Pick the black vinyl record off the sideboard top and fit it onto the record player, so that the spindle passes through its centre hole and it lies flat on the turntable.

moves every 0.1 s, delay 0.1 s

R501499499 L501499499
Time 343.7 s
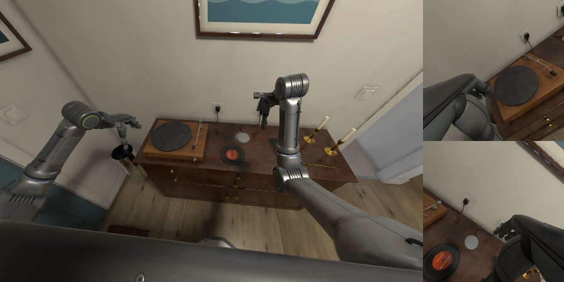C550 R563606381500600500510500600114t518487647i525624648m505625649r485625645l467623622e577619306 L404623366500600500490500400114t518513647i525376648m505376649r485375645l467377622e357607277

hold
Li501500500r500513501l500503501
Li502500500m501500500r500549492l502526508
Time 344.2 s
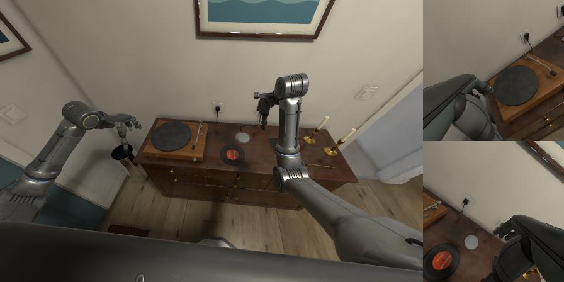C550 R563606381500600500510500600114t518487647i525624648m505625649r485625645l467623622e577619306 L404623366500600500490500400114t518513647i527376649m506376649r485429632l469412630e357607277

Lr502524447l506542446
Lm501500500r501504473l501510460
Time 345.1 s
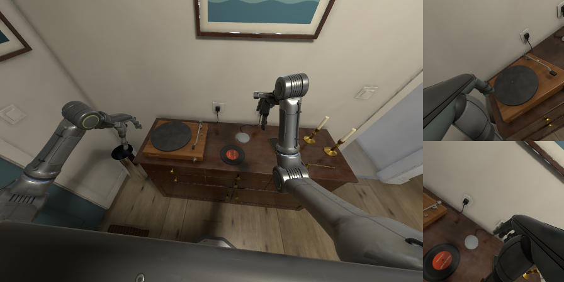C550 R563606381500600500510500600114t518487647i527624649m506625649r485587641l468603629e577619306 L404623366500600500490500400114t518513647i528376648m508376649r488453579l475455573e357607277

Rr503476447l506458446 Ll500499499
Rl501490460
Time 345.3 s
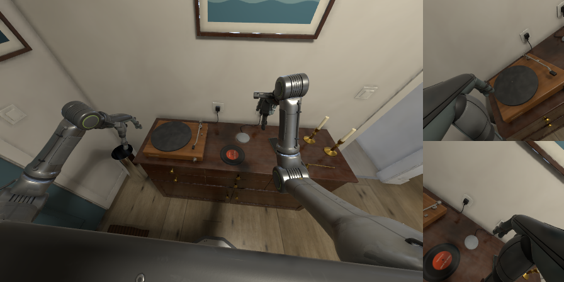C550 R563606381500600500510500600114t518487647i528624649m507625649r488548594l475547600e577619306 L404623366500600500490500400114t518513647i528376648m508376649r488453579l475454572e357607277

Rl500501486 Ll500500499
Rt505501501i498499500m498499500r500497498l501500497
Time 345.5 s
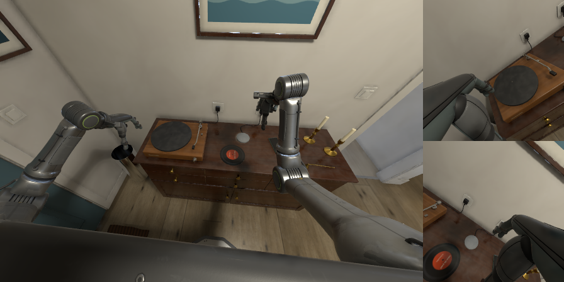C550 R563606381500600500510500600114t518487647i528624648m507625649r488547580l474545575e577619306 L404623366500600500490500400114t518513647i528376648m508376649r488453579l474454572e357607277

Rt516506500i497498500m497487501r500495498l503497499
Rt516516503i498490502r500495498l502496499
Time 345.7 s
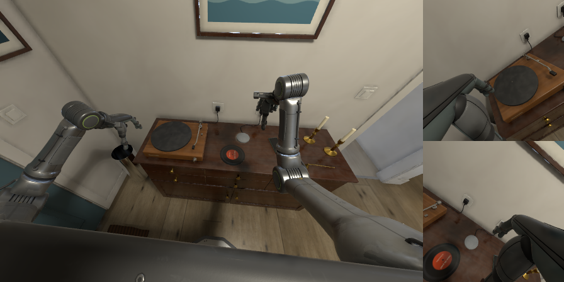C550 R563606381500600500510500600114t521488647i527623649m506623649r488546579l475545574e577619306 L404623366500600500490500400114t518513647i528376648m508376649r488453579l474454571e357607277

Rt513532505i499489503m498489502r501496499l502497499
Rt508533504i500489502m498492502r500497501l502498501
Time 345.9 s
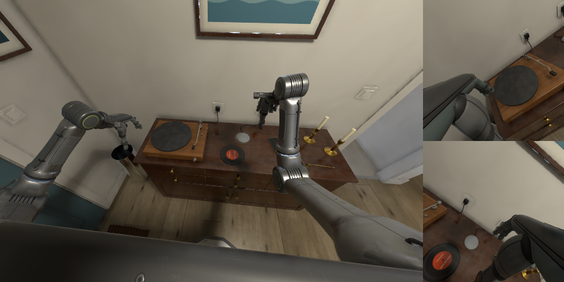C550 R563606381500600500510500600099t534498649i526617650m504613650r489542578l476542573e577619306 L404623366500600500490500400114t518513647i528376648m508376649r488453579l474454571e357607277

Rt508533500m499492502r500497502l502499501
Rt510533495m500491501
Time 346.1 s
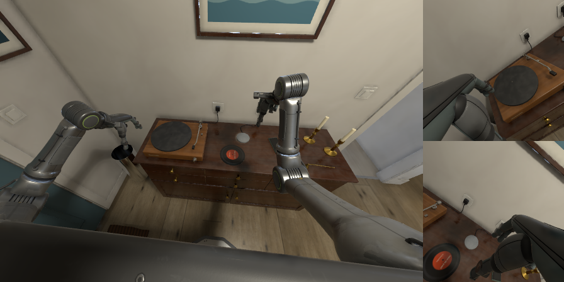C550 R563606381500600500510500600069t539522652i525610651m503608652r489540579l476540574e577619306 L404623366500600500490500400114t518513647i528376648m508376649r488453579l474454571e357607277

Rt508532492i500497500m501490501r500499500
Rt506528490i500496500m501490500
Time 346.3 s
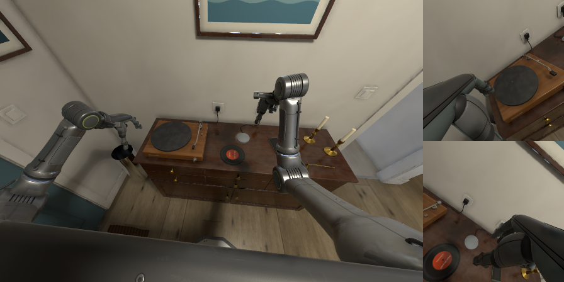C550 R563606381500600500510500600044t546544649i526608651m503602652r489539580l477540574e577619306 L404623366500600500490500400114t518513647i528376648m508376649r488453579l474454571e357607277

Rt503521490i500496500m500490500
Rt502517490i500497500m500490500
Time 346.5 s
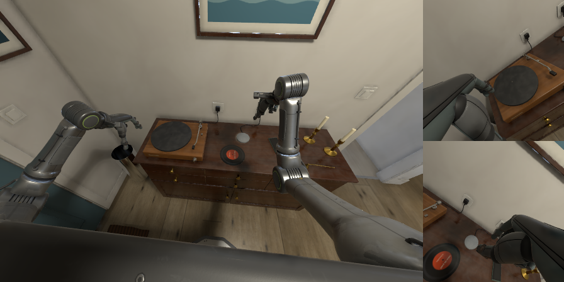C550 R563606381500600500510500600021t549562643i526605651m504595653r489539580l477540574e577619306 L404623366500600500490500400114t518513647i528376648m508376649r488453579l474454571e357607277

Rt500513490i500497500m500491500
Rt499512490i500497500m501490499
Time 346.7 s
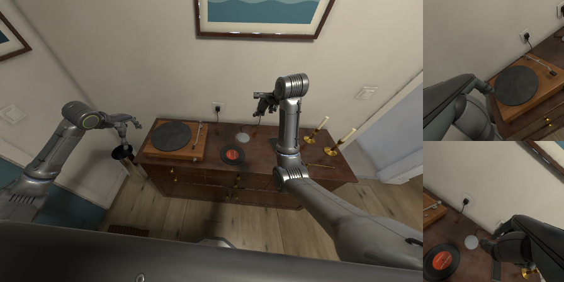C550 R563606381500600500510500600006t550572636i525603651m504588653r489539580l477540574e577619306 L404623366500600500490500400114t518513647i528376648m508376649r488453579l474454571e357607277

Rt498510489i500497499m501490498
Rt497510489m501490498
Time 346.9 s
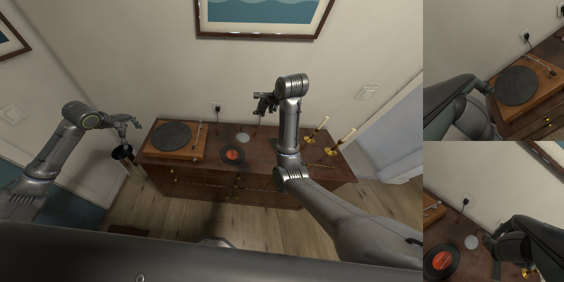C550 R563606381500600500510500600000t549580629i525601651m504582652r489539580l477540574e577619306 L404623366500600500490500400114t518513647i528376648m508376649r488453579l474454571e357607277

Rt497507490i500498499m500491498
Ri500496499m500491498
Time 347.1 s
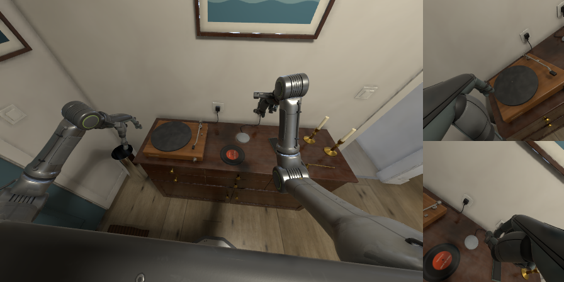C550 R563606381500600500510500600000t547586622i525600650m505575651r489539580l477540574e577619306 L404623366500600500490500400114t518513647i528376648m508376649r488453579l474454571e357607277

R502499498t498501498i500496499
Rt499500501i500497499
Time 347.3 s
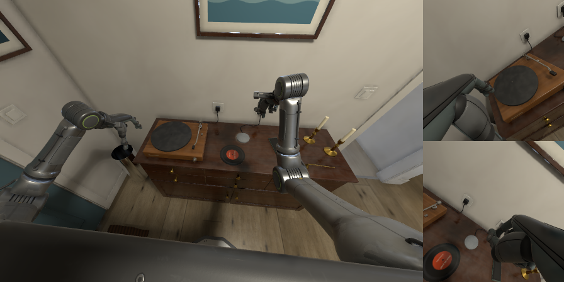C550 R563606381500600500510500600000t546588618i525597650m505570649r489539580l477540574e577619306 L404623366500600500490500400114t518513647i528376648m508376649r488453579l474454571e357607277

Rt499499503
Rt500499503
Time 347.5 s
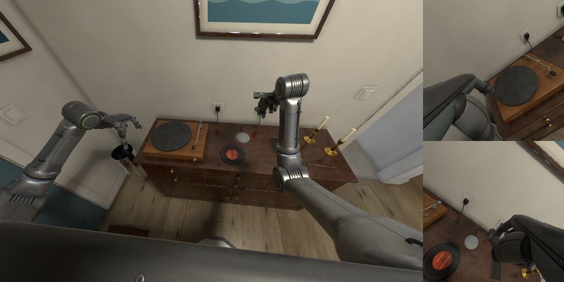C550 R563606381500600500510500600000t545588620i525595649m505568649r489539580l477540574e577619306 L404623366500600500490500400114t518513647i528376648m508376649r488453579l474454571e357607277

hold
Rt500500501
Rt500500501
R501501498501499501500
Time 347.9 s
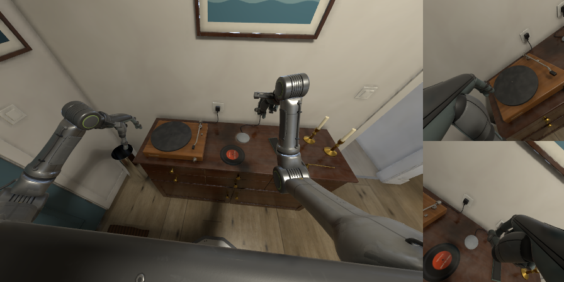C550 R563606381500600500510500600000t545587622i525595649m505568649r489539580l477540574e577619306 L404623366500600500490500400114t518513647i528376648m508376649r488453579l474454571e357607277

R499507497503497502500t499500500
R497516497505494503500
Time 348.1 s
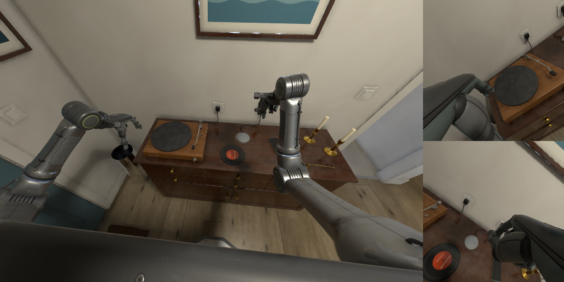C550 R563606380499600501509499600000t545587622i525595649m505568649r489539580l477540574e577620305 L404623366500600500490500400114t518513647i528376648m508376649r488453579l474454571e357607277

R495528497509489505500
R492538497512485506500
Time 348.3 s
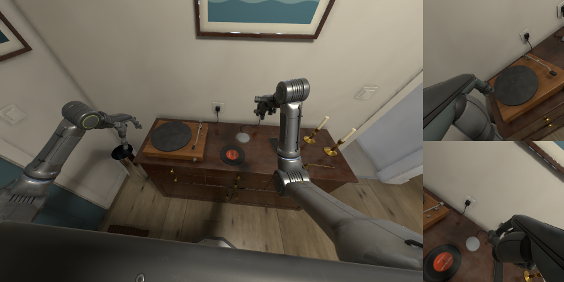C550 R562610380497600505504495600000t544587622i525595649m505568649r489539580l477540574e578623301 L404623366500600500490500400114t518513647i528376648m508376649r488453579l474454571e357607277

R491546497514483507500
R490549497514483508500t499500500
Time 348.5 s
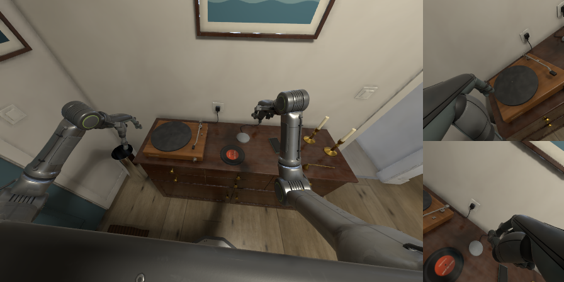C550 R560618381493599512494488599000t544587622i525595649m505568649r489539580l477540574e579630294 L404623366500600500490500400114t518513647i528376648m508376649r488453579l474454571e357607277

R489551496515483508500
R488552496515482508500
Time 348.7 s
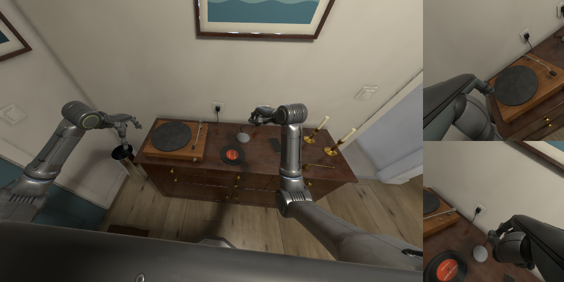C550 R558626381488598518485480597000t543587622i525595649m505568649r489539580l477540574e580636285 L404623366500600500490500400114t518513647i528376648m508376649r488453579l474454571e357607277

R488553495515482507500
R487553495515482507500
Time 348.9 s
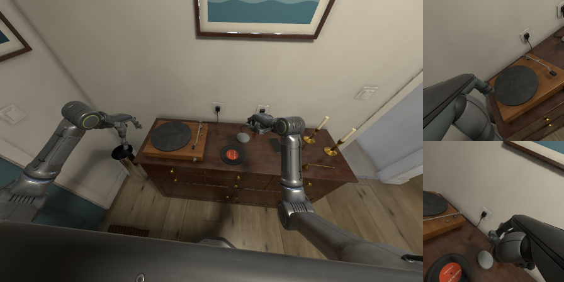C550 R556633381483596523478474594000t543587622i525595649m505568649r489539580l477540574e581638280 L404623366500600500490500400114t518513647i528376648m508376649r488453579l474454571e357607277

R487554494516482507500
R487554494516483507500
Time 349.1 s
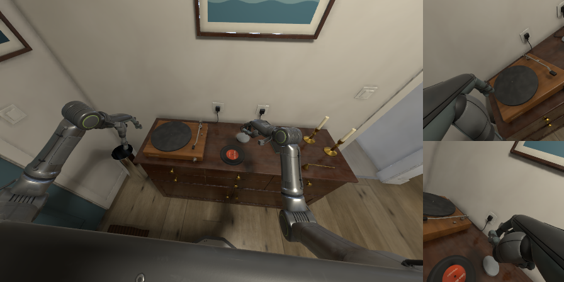C550 R552643380476592530467463587000t543587622i525595649m505568649r489539580l477540574e581644269 L404623366500600500490500400114t518513647i528376648m508376649r488453579l474454571e357607277

R487553494515484507500
R488551494514485507500
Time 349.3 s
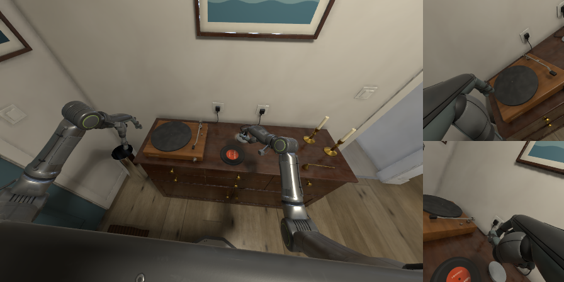C550 R549652380469589535460455580000t543587622i525595649m505568649r489539580l477540574e581646263 L404623366500600500490500400114t518513647i528376648m508376649r488453579l474454571e357607277

R489548495513487507500
R491546496512488506500
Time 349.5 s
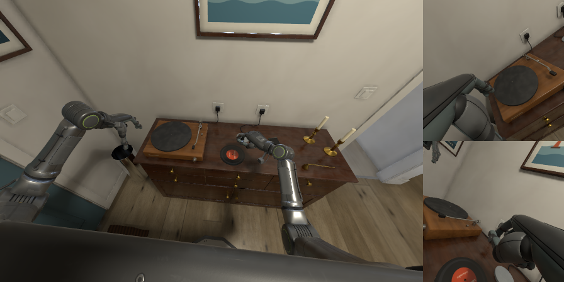C550 R547660379463585538455447572000t543587622i525595649m505568649r489539580l477540574e582647260 L404623366500600500490500400114t518513647i528376648m508376649r488453579l474454571e357607277

R491544497511489505500
R491541498510490505500
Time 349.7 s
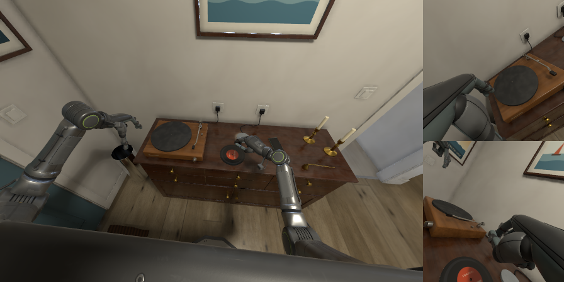C550 R545668379458581541452442566000t543587622i525595649m505568649r489539580l477540574e582648258 L404623366500600500490500400114t518513647i528376648m508376649r488453579l474454571e357607277

R491539498510491505500
R491537498510491505500
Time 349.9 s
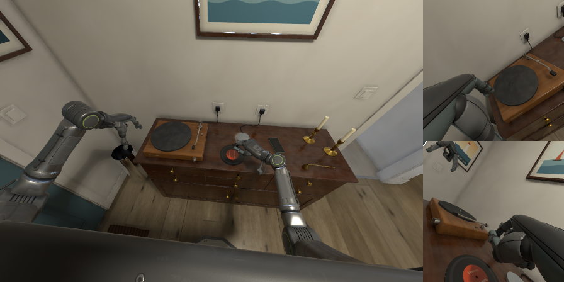C550 R543675379453577543450437559000t543587622i525595649m505568649r489539580l477540574e582648259 L404623366500600500490500400114t518513647i528376648m508376649r488453579l474454571e357607277

R491536497510492505500
R492534497510493504500
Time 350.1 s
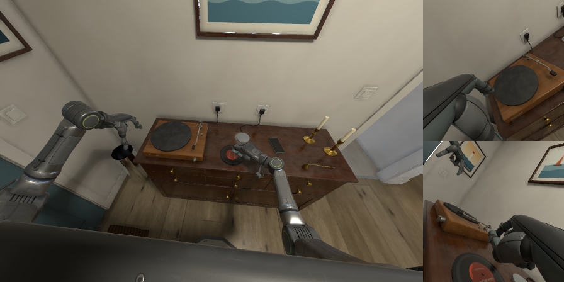C550 R541681379449573545449432553000t543587622i525595649m505568649r489539580l477540574e582647261 L404623366500600500490500400114t518513647i528376648m508376649r488453579l474454571e357607277

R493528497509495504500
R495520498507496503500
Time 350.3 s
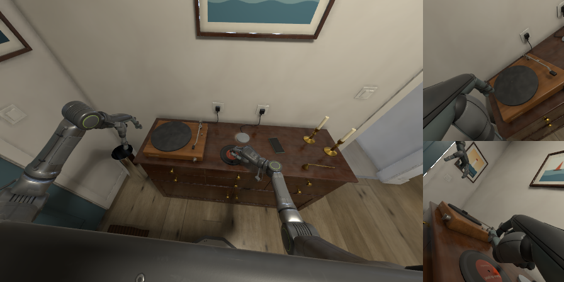C550 R539686378445569547449428547000t543587622i525595649m505568649r489539580l477540574e581646263 L404623366500600500490500400114t518513647i528376648m508376649r488453579l474454571e357607277

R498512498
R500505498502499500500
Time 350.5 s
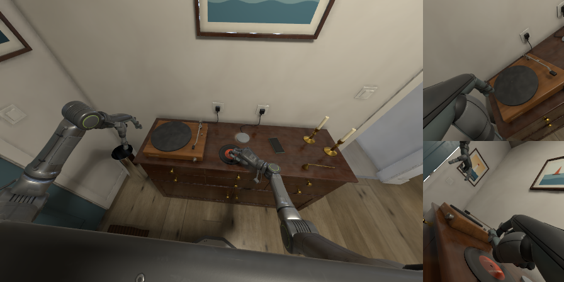C550 R539689378444567548450426544000t543587622i525595649m505568649r489539580l477540574e581646265 L404623366500600500490500400114t518513647i528376648m508376649r488453579l474454571e357607277

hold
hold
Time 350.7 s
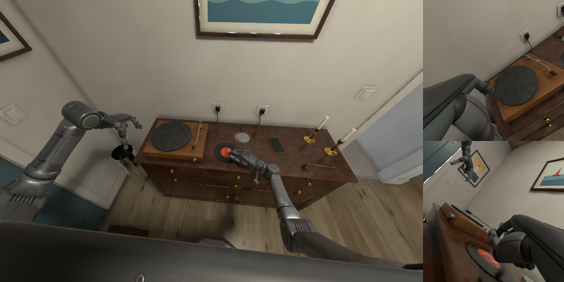C550 R539689378444567549449426544000t543587622i525595649m505568649r489539580l477540574e581646265 L404623366500600500490500400114t518513647i528376648m508376649r488453579l474454571e357607277

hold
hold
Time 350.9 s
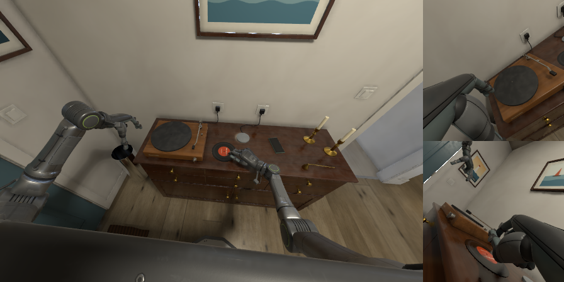C550 R539689378444567549449426544000t543587622i525595649m505568649r489539580l477540574e581646265 L404623366500600500490500400114t518513647i528376648m508376649r488453579l474454571e357607277

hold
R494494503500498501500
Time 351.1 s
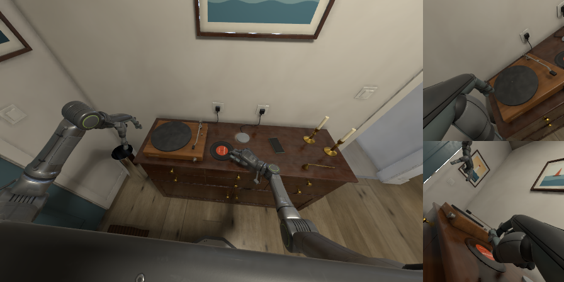C550 R539689378444567549449426544000t543587622i525595649m505568649r489539580l477540574e581646265 L404623366500600500490500400114t518513647i528376648m508376649r488453579l474454571e357607277

R487489507501497501500
R474487514501494501500
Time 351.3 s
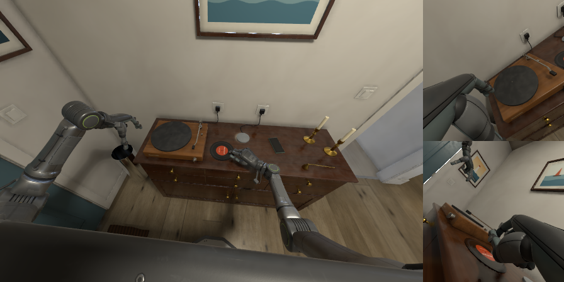C550 R537688379443566548449425543000t543587622i525595649m505568649r489539580l477540574e580645267 L404623366500600500490500400114t518513647i528376648m508376649r488453579l474454571e357607277

R466492517500493500500
R468501516500494500500
